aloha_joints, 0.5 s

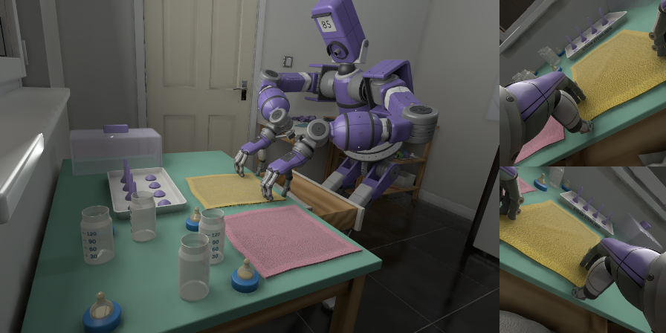R joints 121 -1 -116 78 -130 65 -79, 589 101 797, 7 0 -100, 100 -4 7, 48, tips 15 15 124, 21 79 125, 4 78 125, -13 79 122. L joints 91 60 -74 97 44 -50 50, 601 292 797, 7 0 -100, -100 -1 -7, 49, tips 15 -15 124, 21 -78 126, 4 -79 125, -13 -79 122. Torso joints 355. Base. Camera 1076 985 1142, -46 -84 -30, -89 46 7
[1.589, 1.055, -1.286, 1.697, 0.762, -0.878, 0.867, 0.51, 0.015, -0.015, 0.124, 0.021, -0.078, 0.126, 0.004, -0.079, 0.125, -0.013, -0.079, 0.122, 2.116, -0.018, -2.018, 1.370, -2.277, 1.138, -1.383, 0.50, 0.015, 0.015, 0.124, 0.021, 0.079, 0.125, 0.004, 0.078, 0.125, -0.013, 0.079, 0.122, 0.355, 0.000, 0.000, 0.000]

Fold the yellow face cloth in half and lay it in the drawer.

[1.579, 1.059, -1.286, 1.703, 0.741, -0.868, 0.882, 0.00, 0.018, -0.050, 0.115, 0.020, -0.058, 0.122, 0.004, -0.065, 0.123, -0.013, -0.069, 0.122, 2.113, -0.019, -2.026, 1.376, -2.294, 1.141, -1.365, 0.00, 0.018, 0.050, 0.115, 0.021, 0.057, 0.121, 0.004, 0.065, 0.122, -0.013, 0.069, 0.122, 0.355, 0.000, 0.000, 0.000]
